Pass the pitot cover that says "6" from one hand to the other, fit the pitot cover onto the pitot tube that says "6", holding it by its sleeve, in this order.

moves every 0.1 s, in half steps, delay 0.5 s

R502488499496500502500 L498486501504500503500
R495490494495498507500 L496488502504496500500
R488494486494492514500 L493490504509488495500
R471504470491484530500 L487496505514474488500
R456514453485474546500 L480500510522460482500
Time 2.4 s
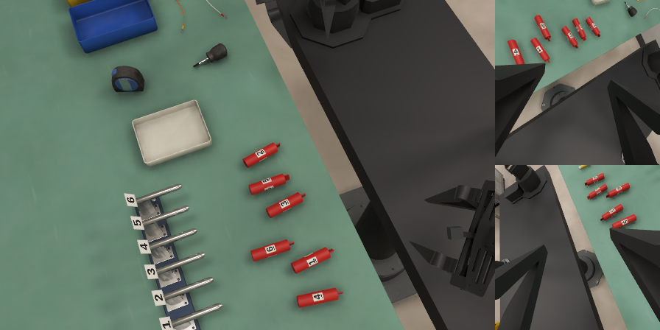C566 R521671387524560424403509476066 L559671304445571544540476589066

R442520440481466559500 L474502516527448475500
R433526436480462566500 L473504521532442470500
R430528435481460568500 L470506520534436469500
R430528435484460569500 L469508518534434471500
R431526432485458571500 L467510519534432474500
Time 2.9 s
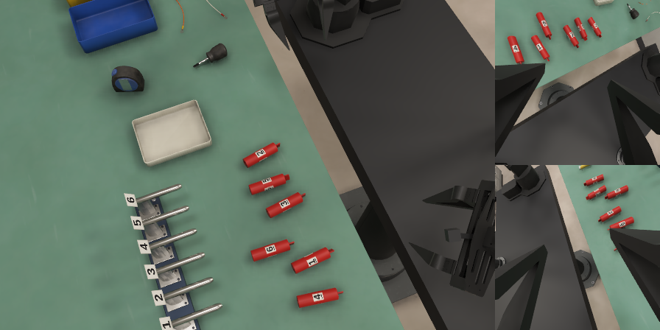C566 R517674384523561424405497469066 L558673304445573541526469591066

R431524432486458573500 L467510519534432474500
R431526432488458574500 L467510519535432475500
R431526432488458574500 L466510517534430478500
R431526432490458573500 L466512517535430480500
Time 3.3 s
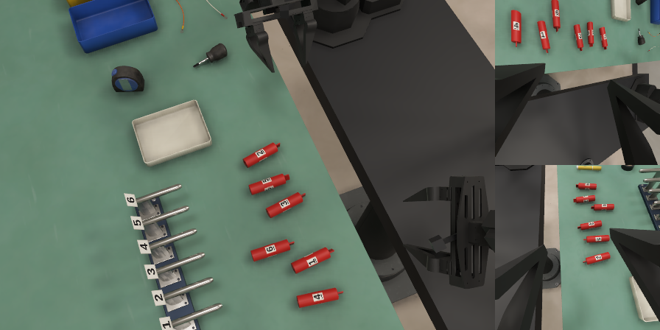C566 R507681375518562424422461451066 L554677306446577534486452587066

R434526433492456572500 L464514518533428481500
R442520440494462562500 L464514518534428483500
R455510451494470550500 L465516520533428485500
R468498465495482534500 L465516520534428487500
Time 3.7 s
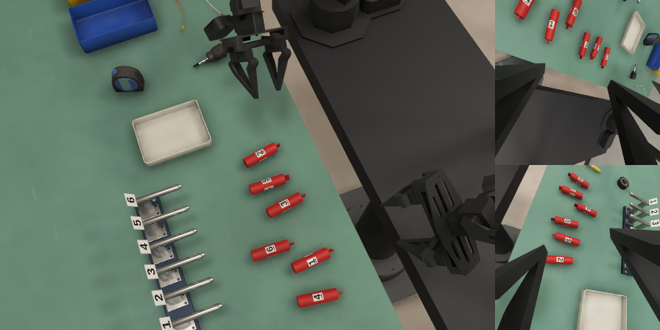C566 R498687367513563424452437439066 L550682308446580527451444567066

R482488478495490521500 L463516519532428488500
L462518518533428490500
L460518518532426492500
L460522518533426494500
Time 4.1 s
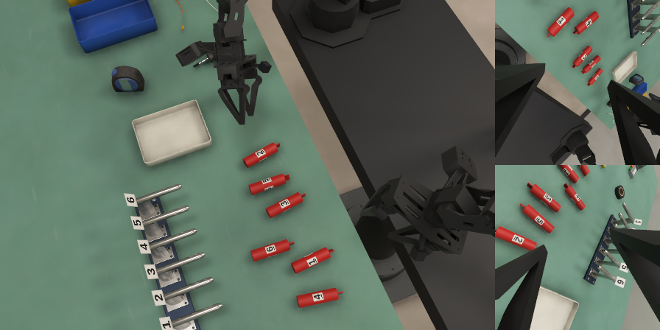C566 R488695358507565425492425434066 L545687309447583519423444530066

L458522519532426497500
L458524519533426499500
L457524518534426500500
L458526515532426501500
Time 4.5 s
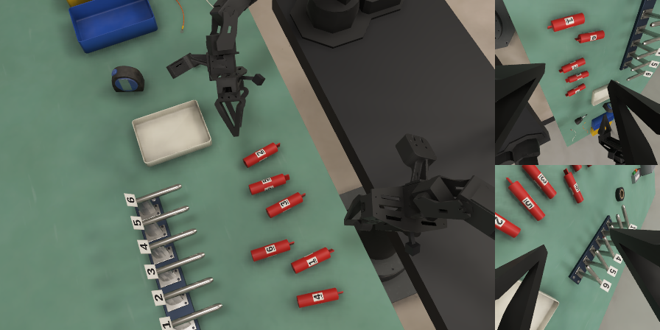C566 R486697355505566425503425434066 L539694311448585510415451480066

L457526513531426504500
L455528512532424506500
L453528513532424506500
L449530515531424509500
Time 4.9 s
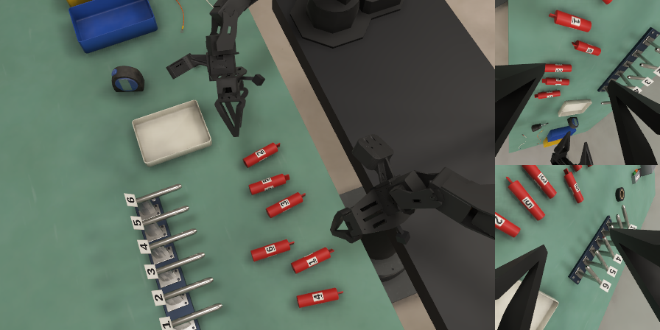C566 R486697355505566425503425434066 L534700312449586504429460443066

L448532513532424510500
L447536511531424513500
L447538511532424515500
L449544506527434513500
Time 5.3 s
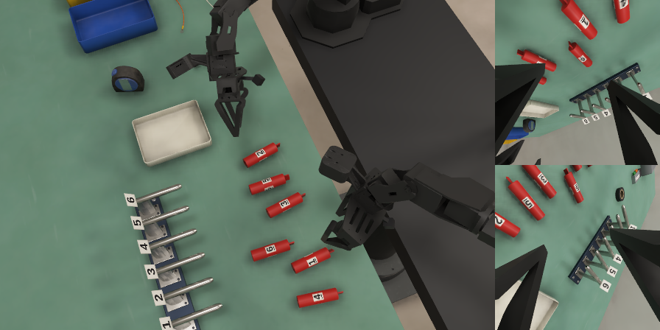C566 R486697355505566425503425434066 L528707313449586496460472412066

L451550501522448511500
L457548495514466509500
L463538494
L473520496505492506500
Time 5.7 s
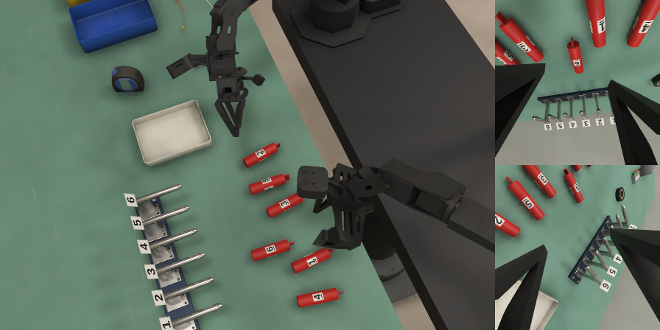C566 R486697355505566425503425434066 L522716315450586488502488401066

hold
hold
L488486499
L488486499502498504497
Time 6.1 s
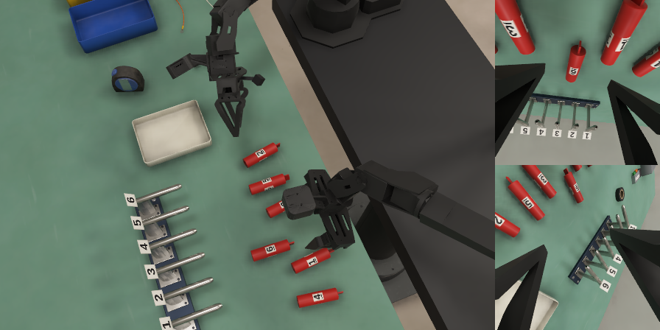C566 R485697355505566425503425434066 L516726315451586483530498405066

L484490495503498505500
R498478492 L478496491505500506490
L466506486506502508500
L454524481507504510495
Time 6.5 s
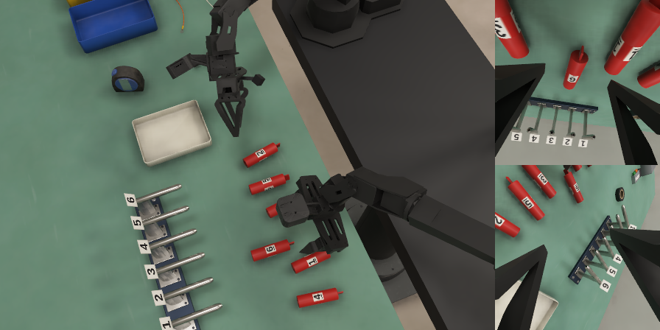C566 R485697355505566425503425434066 L515730315451585483531499405066

L451536480506504508500
L453538484506504508500
L463530490
L475518495
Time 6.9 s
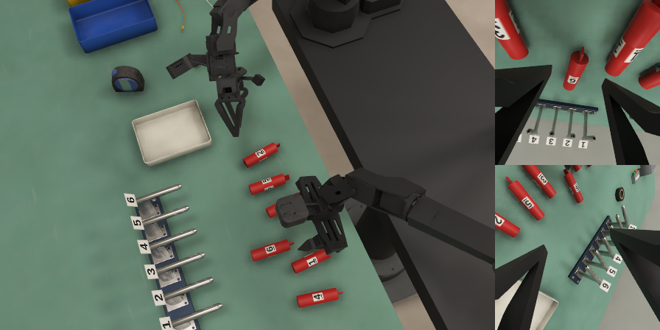C566 R485696355505566425503425434066 L514730315450585484531500405053

L485508497
hold
hold
L489488497502498504460
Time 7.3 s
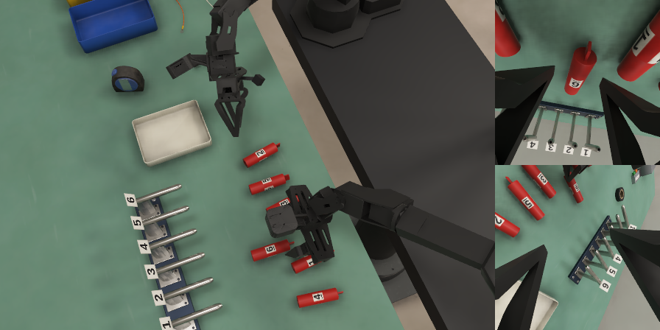C566 R485696355505566425503425434066 L507738312447584488529504404048

R498478492 L489488497502498504460
L489486497502498504473
hold
hold
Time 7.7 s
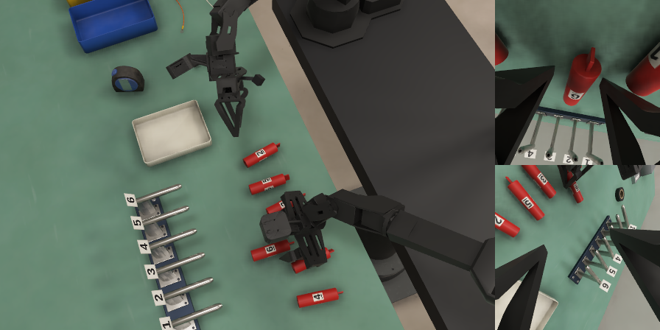C566 R485696355505566425503425434066 L506740312447584488528504404048

hold
L492476497
L493462499503498505500
R499478489 L494436501505500506500
R498478488 L493406508511500508500
R499478480494500505500 L484368522527498509500
R500480473492500506500 L474342536546494510500
R500482466 L464330548565490512500
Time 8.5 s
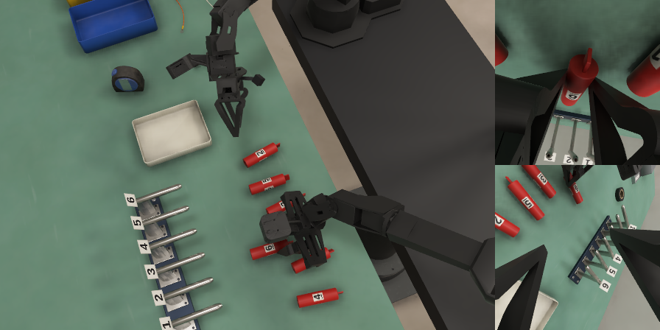C566 R485696355505566425503425434066 L506740312447584488528504404023

R502484461490500507500 L458332553578488511500
R504484460 L453350565585486512500
R503484458490498507500 L447368577588484513500
R501482459490498507500 L446388587589482515500
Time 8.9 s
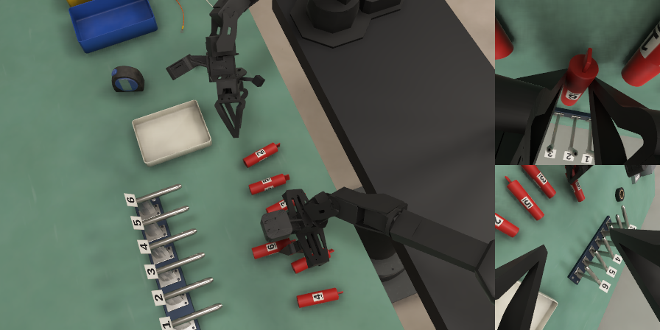C566 R485697354505566425504424435066 L507734313448585491528508404023

R499482460 L448404590584480515500
R498480465492500506500 L456426577570482513500
R499480471 L465448559553486511500
L476456537534490509500
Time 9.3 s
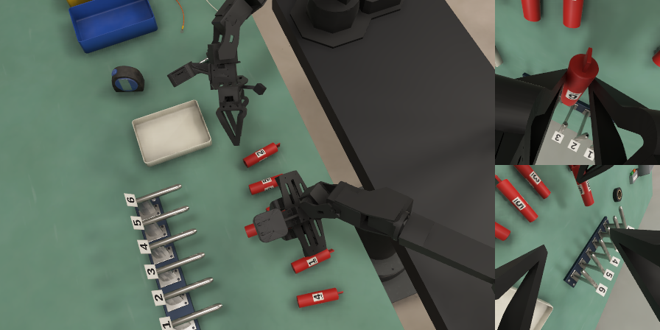C566 R486698349504564423505423436066 L501716323446581523535546418023

R497476486493500504500
hold
hold
R496480484
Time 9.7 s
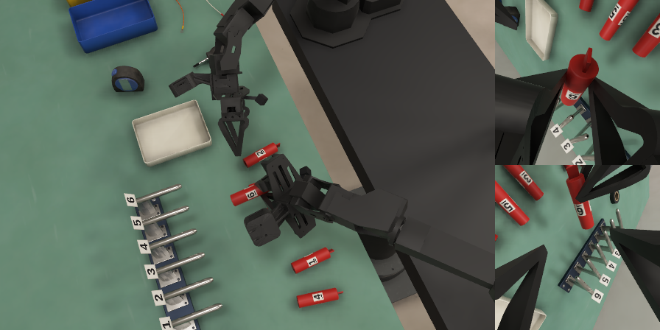C566 R486699345503563423507423437066 L496708334440567544538572442023

R496486475493498504488
R493498461
R491506448495496503491
R493514438
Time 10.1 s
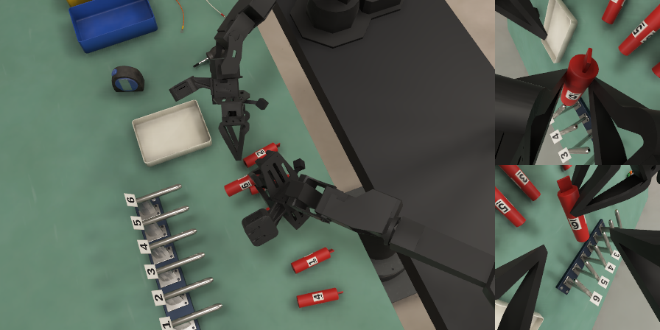C566 R486699344503563422507422437066 L494707336438562547539577450023

R495514437495496503500
R499510442
R501504450
R501494463
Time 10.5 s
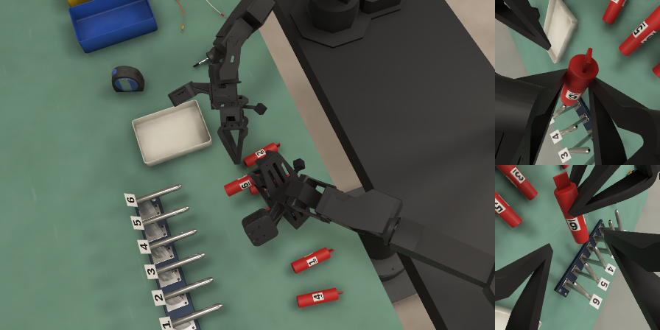C566 R485702341504563422507422438048 L494707336438562547539577450023

R501486472495500503497
hold
hold
hold
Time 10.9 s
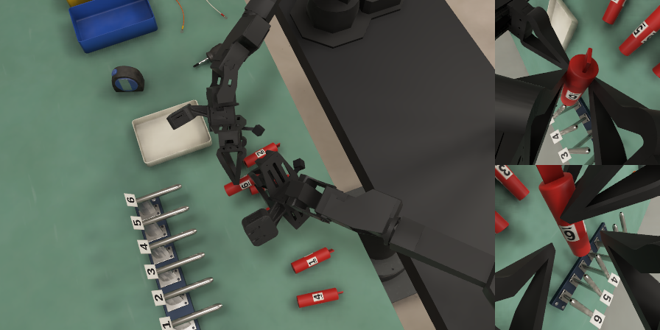C566 R485708333505563422508422437048 L494707336438562548539577450023

R497474490493500504460
R497474490493500504460
R499472489492500502476
hold
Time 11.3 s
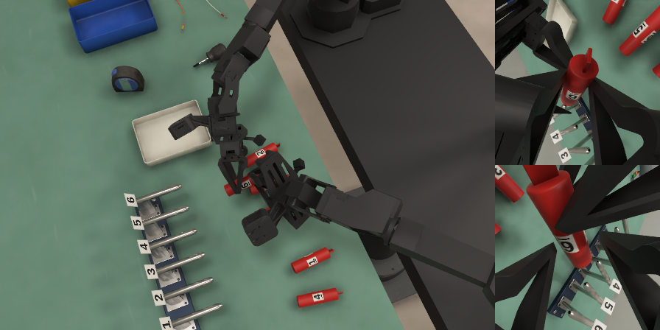C566 R485710331505563423508422437045 L494707336438562548539577450023

R500474491494502501500
hold
hold
L497468511505500506523
hold
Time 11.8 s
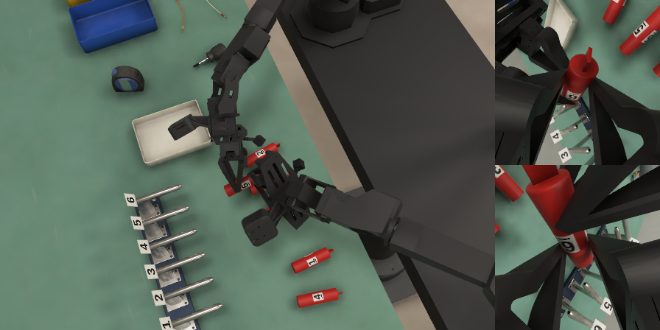C566 R485710331505563422508422438023 L494707336438562547539577450023

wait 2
L498466510
L503462505
R501474493495500503500 L511452499504502507500
R497478495498500505500 L526436484
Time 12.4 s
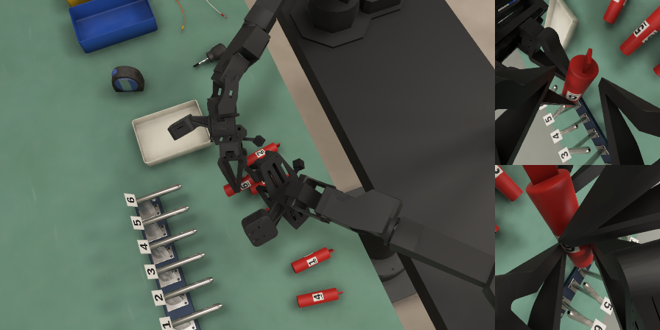C566 R485710331505563422508422438023 L493707336438562547539577451046

R491482500504498512500 L542414465499502507509
R482490509514496522500 L556390444494500505500
R471498517523494531500 L568380427486500503509
R464504526530494541500 L572384413481498498500
R459508530533496546500 L575392410478498498500
R456510532531496547500 L563408422481496498500
R456506527527496544500 L550424440487496500500
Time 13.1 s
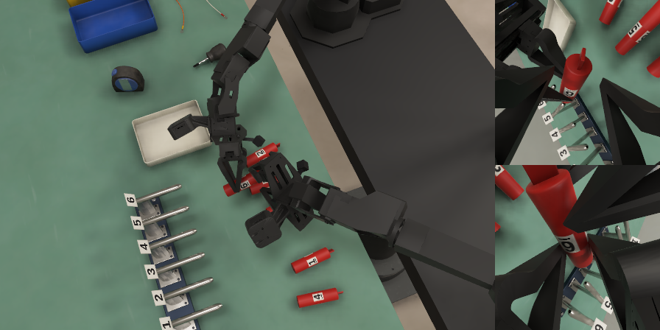C566 R484711331504565424509424436023 L497704334439563547539577449055

R452498516519496537500 L532444461492498502500
R453490504512498528500
R452480491
R455472483
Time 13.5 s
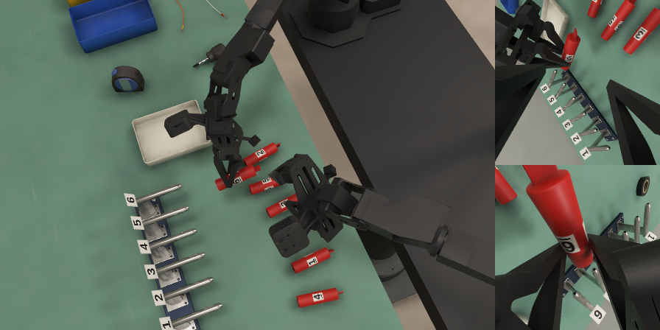C566 R478716338490578439525443422023 L510690322441571539542568440064

R458470484495500507500
R461470486
hold
hold
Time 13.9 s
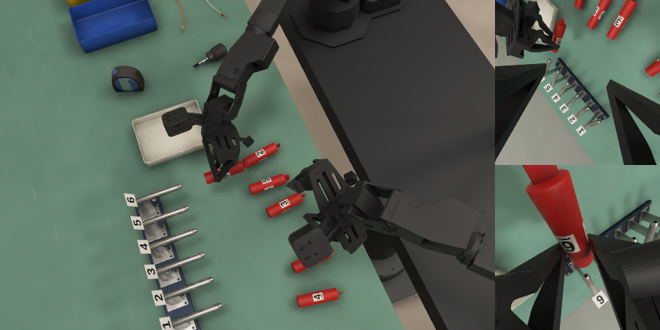C566 R472719340479582448535456417023 L513687318443574535544564437064

hold
hold
R487472493
R481474494496502505500
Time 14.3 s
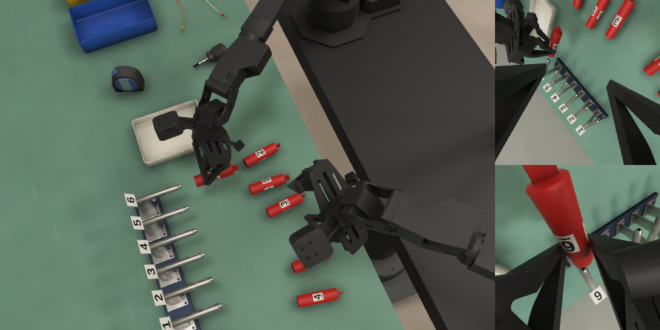C566 R468719339478582448535457417023 L514687318443574535544564437064

R471476492
R464476492
R460476492495502503500
R459474490
R456470485
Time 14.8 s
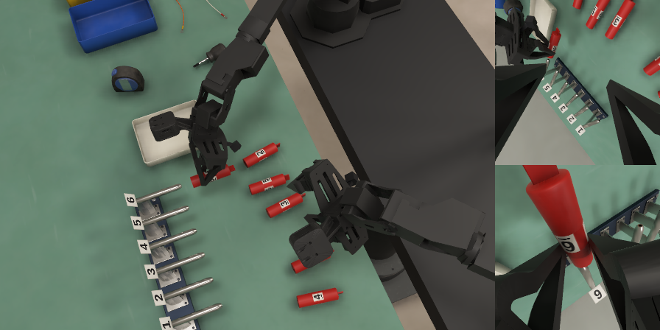C566 R467719339478582448536457417023 L514687318443574535544564437064

R454470481
R450470477
R442470476
R437470474
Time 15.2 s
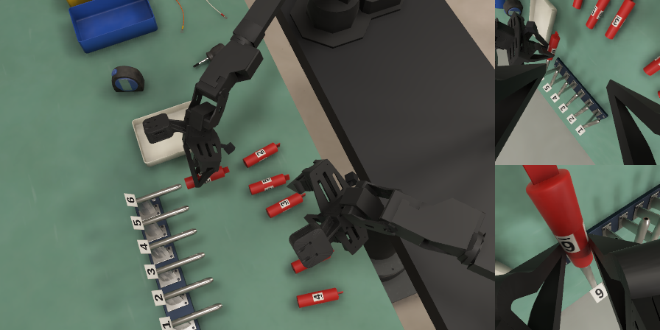C566 R463720338477583448535457417023 L514687318443574535544564437064

R439470473
R439468473
R442468476
R452468477
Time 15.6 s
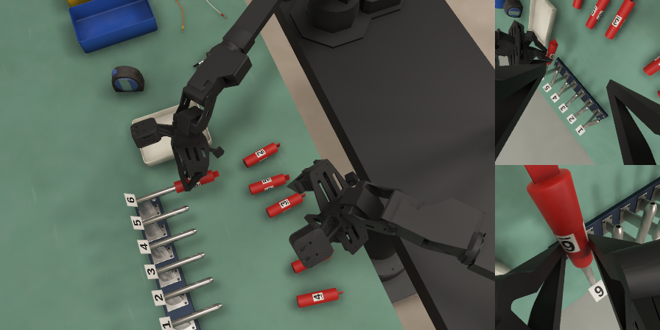C566 R457720336478583448535457417023 L514687318443574535544564437064

R461468482
hold
R474468489490502507500
R476468488
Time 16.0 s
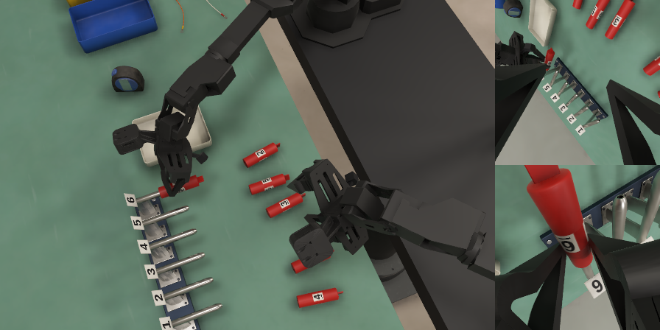C566 R449720333478583449535458416023 L514687318443574535544564437064

hold
R477466490488504508519
hold
hold
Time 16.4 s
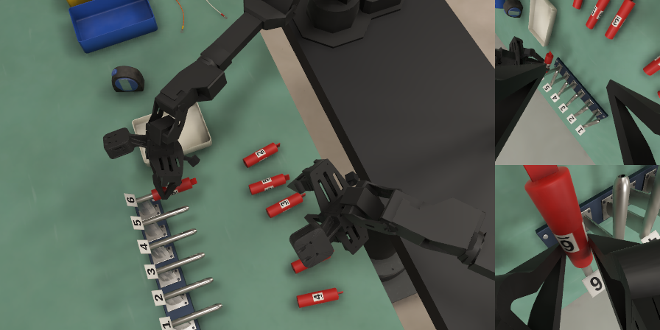C566 R448720332480584450535459416023 L514687318443574535544564437064

hold
hold
R493460499
R497448506
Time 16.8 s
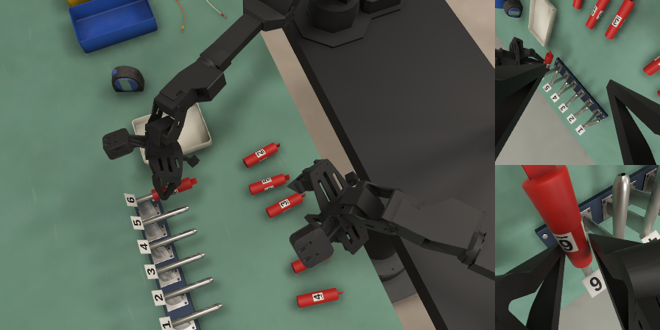C566 R446720331478583449535458416042 L513687318443574535544564437064

R506428520
R516400535494502505509
R524362546
R530338554490500507512
R536332560
R537336562492500506503
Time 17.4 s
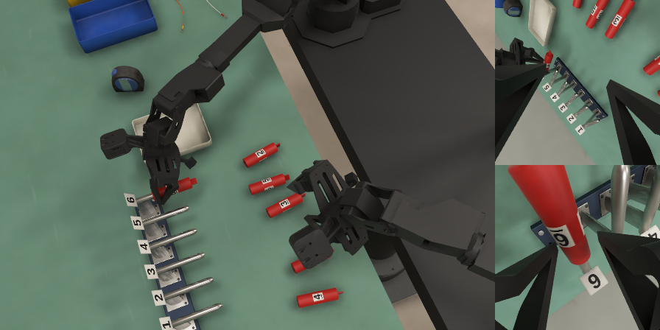C566 R446721332479584450535458416042 L514687318443574535544564437064

R533356555
R527380544
R517412532
R508436520
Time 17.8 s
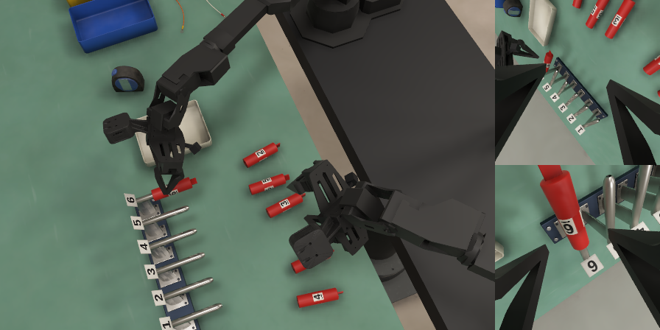C566 R450709337478583449535458416063 L514687318443574535544564437064

hold
hold
hold
hold
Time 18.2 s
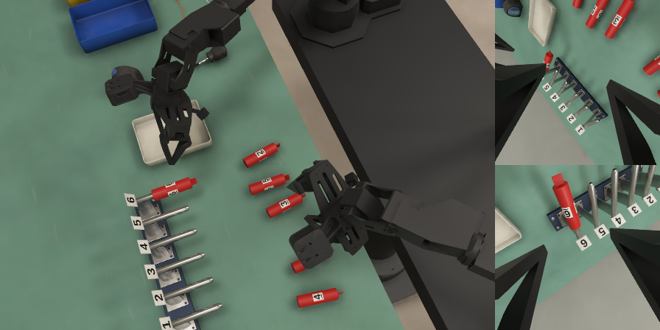C566 R455693345478583449536458417066 L514687318443574535544564437064

hold
hold
hold
hold
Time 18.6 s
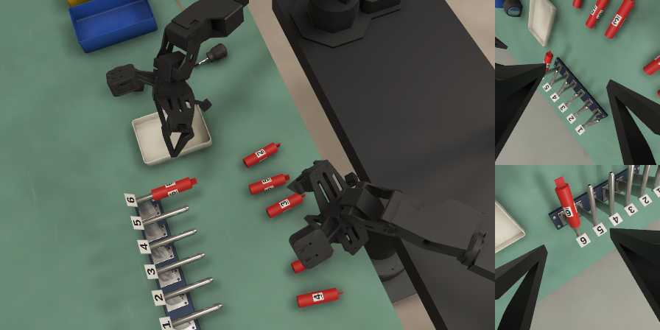C566 R456692346478583449536458417066 L514687318443574535544564437064

hold
hold
hold
hold
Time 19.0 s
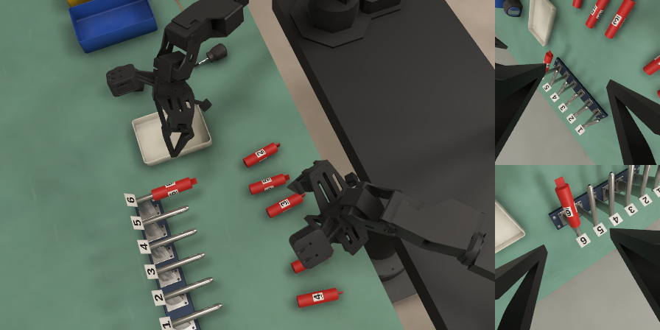C566 R456692346478583449536458417066 L514687318443574535544564437064

hold
hold
hold
hold
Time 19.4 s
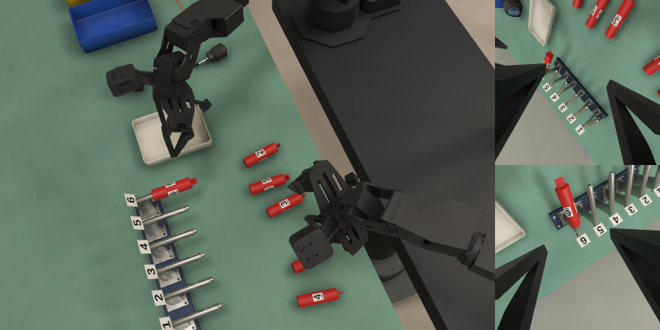C566 R456692346478583449536458417066 L514687318443574535544564437064

done
